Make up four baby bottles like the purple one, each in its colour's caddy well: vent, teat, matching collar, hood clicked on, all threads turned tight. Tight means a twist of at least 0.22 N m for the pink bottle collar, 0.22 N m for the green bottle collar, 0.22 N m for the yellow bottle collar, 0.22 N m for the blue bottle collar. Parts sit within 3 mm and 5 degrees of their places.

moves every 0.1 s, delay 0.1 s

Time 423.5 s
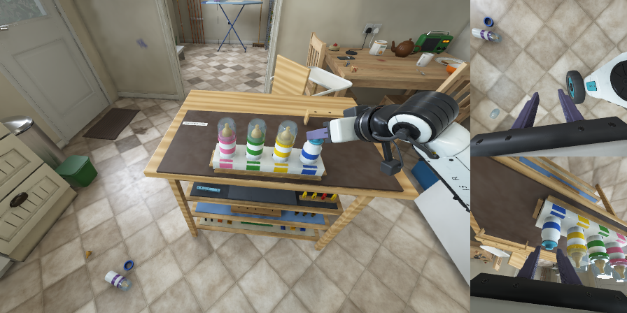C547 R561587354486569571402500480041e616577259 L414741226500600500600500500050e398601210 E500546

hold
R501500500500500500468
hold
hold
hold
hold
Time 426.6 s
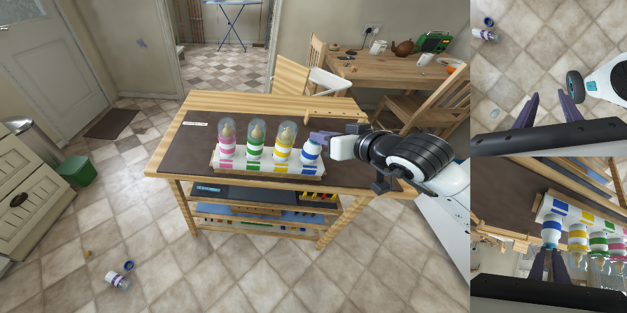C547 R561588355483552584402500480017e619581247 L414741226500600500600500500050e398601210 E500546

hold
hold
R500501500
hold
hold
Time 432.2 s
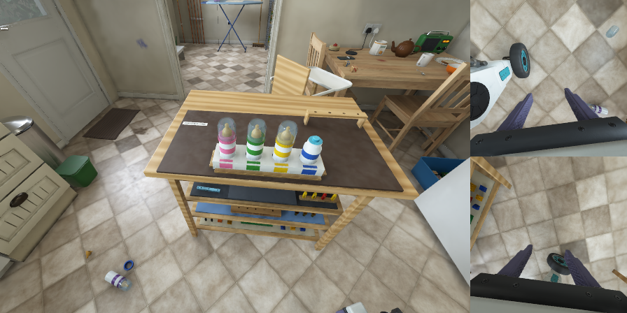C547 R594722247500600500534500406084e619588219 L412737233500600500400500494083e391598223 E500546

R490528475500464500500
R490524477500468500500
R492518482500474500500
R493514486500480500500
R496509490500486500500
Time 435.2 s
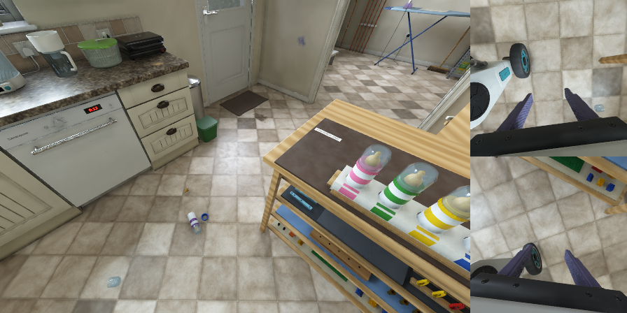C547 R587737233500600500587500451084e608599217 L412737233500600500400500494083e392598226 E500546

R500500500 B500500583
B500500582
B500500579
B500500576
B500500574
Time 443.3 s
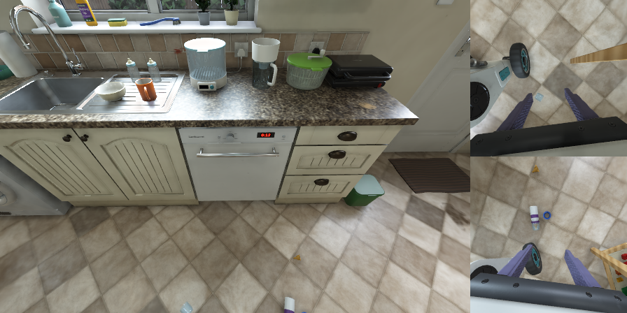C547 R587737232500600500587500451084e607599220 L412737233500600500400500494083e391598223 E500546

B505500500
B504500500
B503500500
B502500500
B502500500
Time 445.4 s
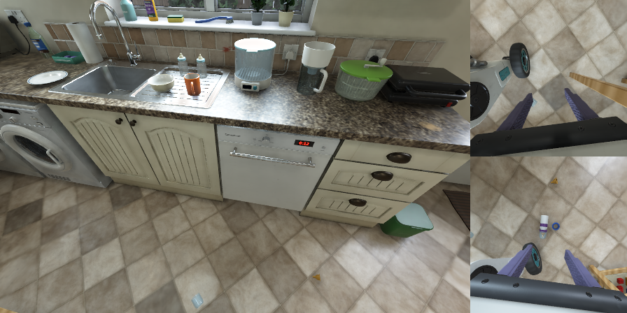C547 R587737233500600500587500451084e607599220 L412737233500600500400500494083e391598223 E500546

B500500471
L500500501 B500500455
R500500499 B500500443
B500500435
B500500431
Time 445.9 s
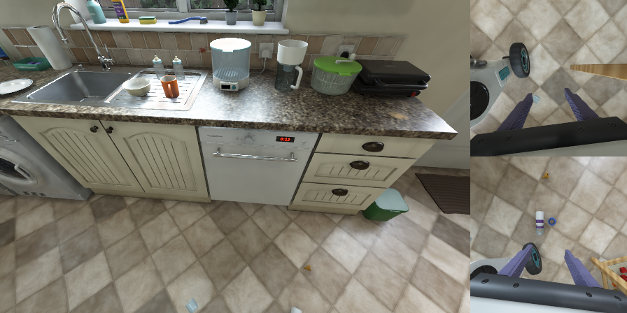C547 R587737232500600500587500451084e608598217 L412737234500600500400500494083e392598226 E500546

B500500432
B500500437
B500500446
B500500458
B500500473
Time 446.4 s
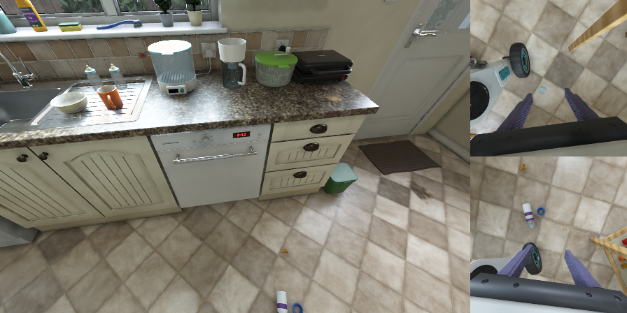C547 R587737232500600500587500451084e608599219 L412737234500600500400500494083e391598225 E500546

B500500488
R500500501 L500500499
hold
hold
hold
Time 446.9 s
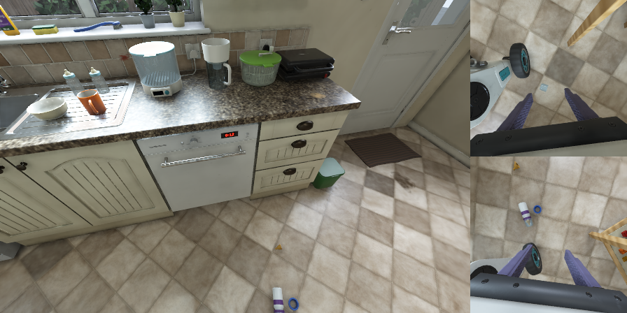C547 R587737233500600500587500451084e607599220 L412737233500600500400500494083e391598223 E500546

L500500500 B500500501
B500500508
B500500521
B500500536
L500500499 B500500550
R500500501 B500500560
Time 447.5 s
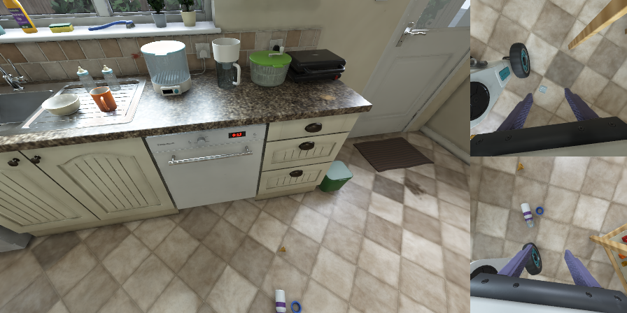C547 R587737233500600500587500451084e607599223 L412737233500600500400500494083e391598221 E500546

B500500567
B500500571
B500500571
B500500567
B500500560
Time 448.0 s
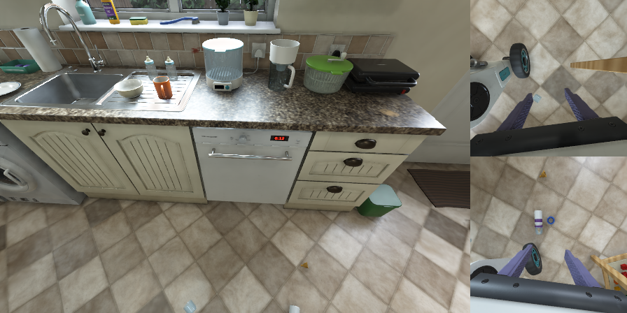C547 R588737233500600500587500451084e607599220 L412737233500600500400500494083e391598223 E500546

B500500551
B500500538
B500500524
hold
R500500499 L500500501
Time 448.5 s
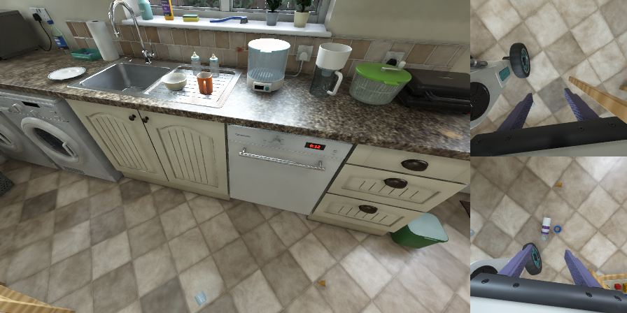C547 R588737233500600500587500451084e607599220 L412737233500600500400500494083e391598223 E500546

hold
hold
L500500500500500500494
R499498500 L502502498e503502494
R496494501500501500496 L505504494500500500479e506504487
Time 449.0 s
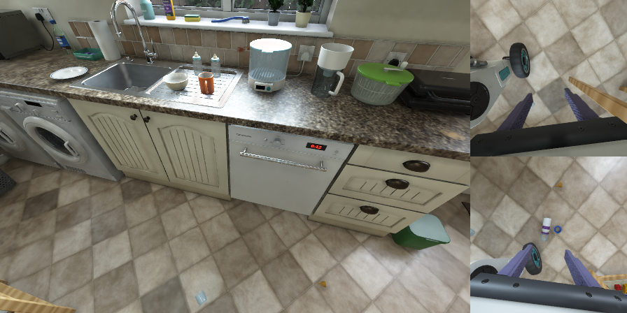C547 R587737233500600500587500451084e608598220 L412737234500600500400500494083e392598222 E500546

R493489502 L507506490e511507478
R491486503500502500495e507494490 L508507488500500500470e515508471
R491485503e505494486 L507506488e517507472
R492487502500501500500e503496487 L505505490500500500497e515505477
R495491502e502497490 L503503493e511504484
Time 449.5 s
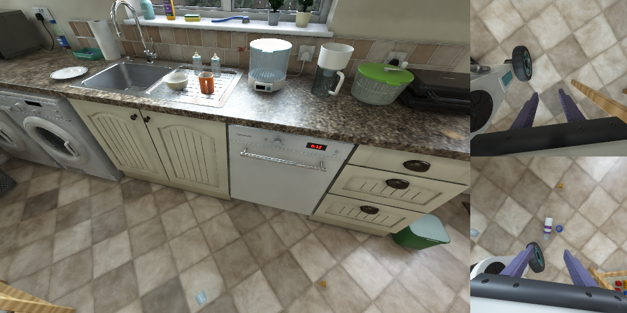C547 R583731234500600500586500449079e610596216 L416740229500600500400500494053e397601212 E500546

R497495502e501499494 L502502496
Re500499497 L501501499
hold
L500500500
hold
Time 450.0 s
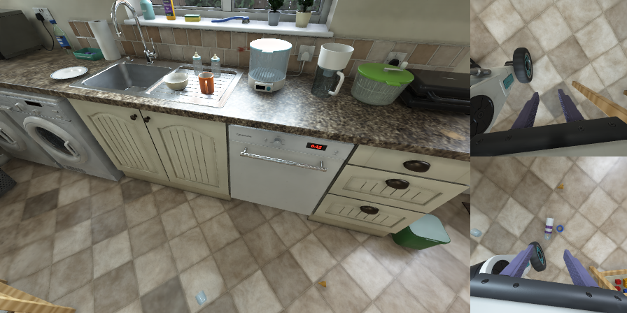C547 R582729234500600500586500449079e611595213 L417741226500600500400500494050e401602208 E500546

hold
R500504500e500504500 L500505500e501505498
R500512500e500512500 L500512500e501512498
R499519500e499519500 L501519500e501519500
R500525500e497523501 L500525500e504523502
R500526500e497524501 L500526500e505524503
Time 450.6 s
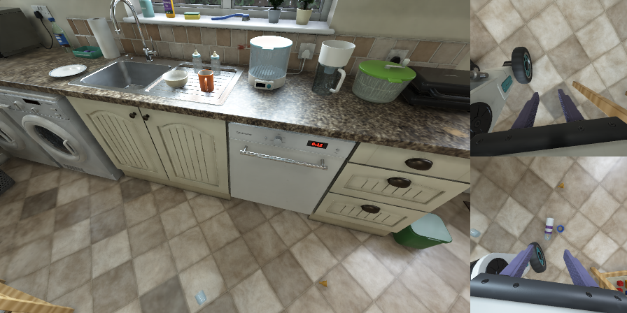C547 R582729234500600500586500449079e610595214 L417742226500600500400500494050e401603207 E500546

R500522500e499521500 L500522500e501521501
R499519500e501519500 L500519500e499520499
R500519500e501519500 L500519500e499520499
R500520500e501520500 L500520500e499520500
R500517500e503518499 L500517500e496518497
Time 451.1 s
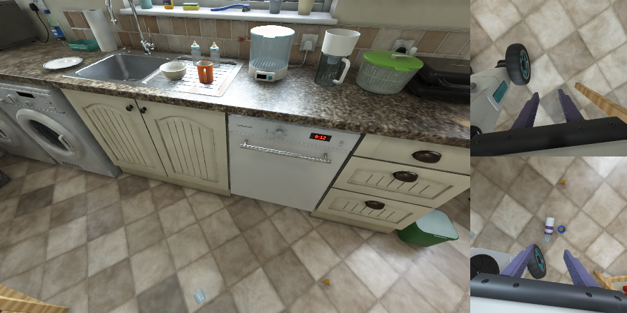C547 R582730234500600500586500449079e610596214 L417743226500600500400500494050e402604208 E500546

R500509500e505511498 L500509500e494511496
hold
hold
L500501500
hold
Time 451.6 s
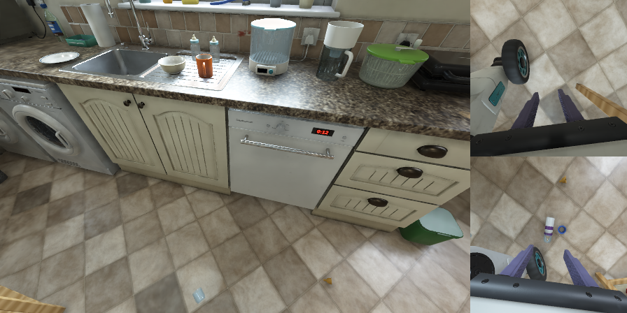C547 R582728234500600500586500449079e611595213 L417741226500600500400500494050e401602207 E500546

hold
R500503500 L500503500
R500509500e500509500 L500509500e500509499
R500515500e501515500 L500514500e499515498
R500515500e502515500 L500514500e498515498
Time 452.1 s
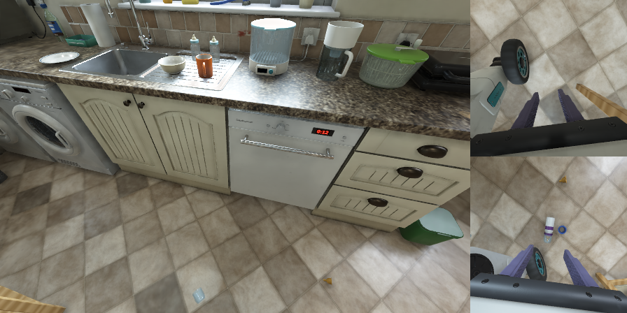C547 R582729234500600500586500449079e611596214 L417741226500600500400500494050e401604207 E500546

R500508500e501508500 L499509500e499509500
Re500502500 L500503500e500503500
Le501500500
hold
hold
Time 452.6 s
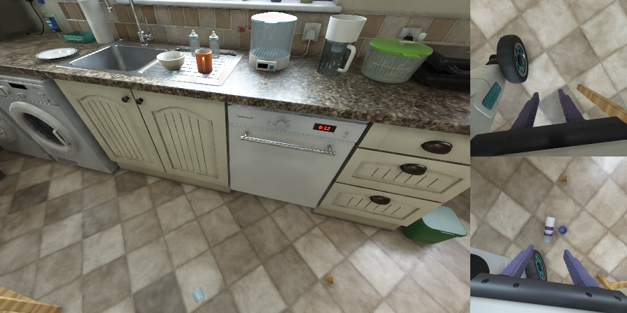C547 R582728234500600500586500449079e611595214 L417741226500600500400500494050e401602207 E500546

L497500501
L493499501
L487498500
L483498500501500500500
L481498500
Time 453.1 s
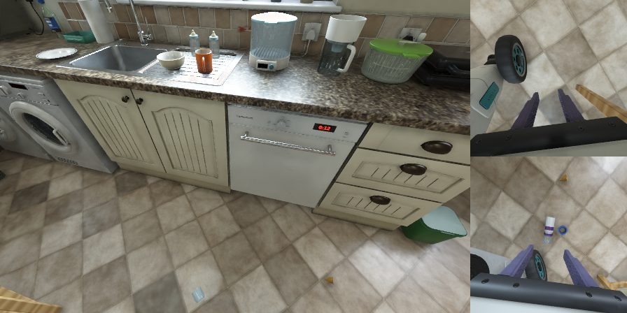C547 R582729234500600500586500449079e611595214 L414741226500600500400500494050e399602208 E500546

L484498500
L488498501
L494499500
L497500500
hold
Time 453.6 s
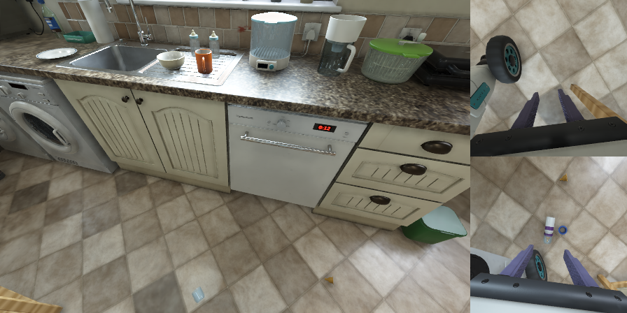C547 R582729234500600500586500449079e611595214 L406740227500600501400500494050e395600209 E500546

hold
hold
R500502500 L500502500
R500507500e500507500 L500507500e500507500
R500515500e501515499 L500514500e499515499
R501521500e500521500 L500521499e500521500
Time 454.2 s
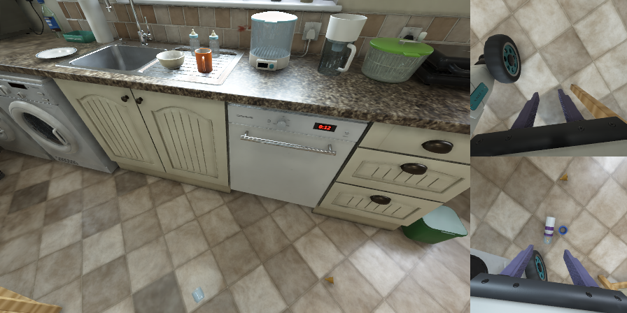C547 R582729234500600500586500449079e611594214 L406740227500600501400500494050e396599210 E500546

R501526500e497524501 L500526499e504525503
R500525500e497523501 L500525500e504524503
R499521500e499521500 L500521501e501521501
R499520500e500520500 L500521500e501521501
R500520500e500520500 L500520500e500520500
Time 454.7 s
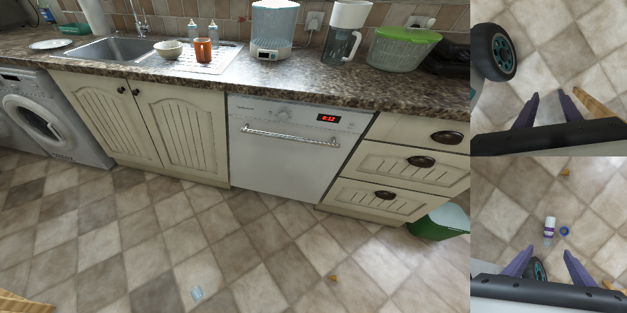C547 R582730234500600500586500449079e610595214 L406741227500600501400500494050e397600210 E500546

R500520500e500520500 L501519500e500520500
R500519500e501519500 L500519500e499519499
R500519500e501520500 L500520500e500520499
R500517500e502518499 L500517500e497518498
R500512500e504514498 L500511500e494513496
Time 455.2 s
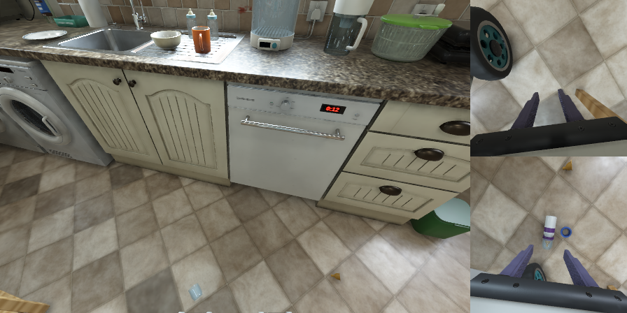C547 R582730234500600500586500449079e610596214 L406741227500600501400500494050e397601210 E500546

hold
hold
R500500500
hold
hold
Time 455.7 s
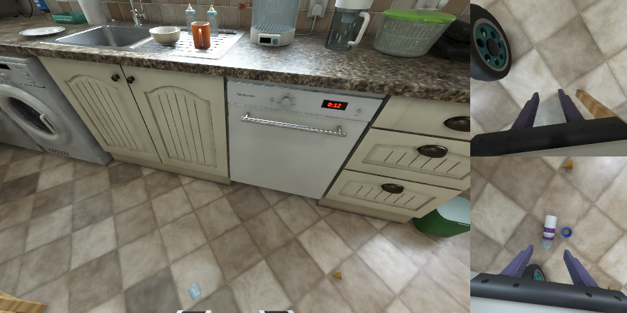C547 R582729234500600500586500449079e611595213 L406740227500600501400500494050e395599209 E500546

B498500502
L500501500 B488500513
B473499528
L500500499 B463499537
L500500499 B465499535
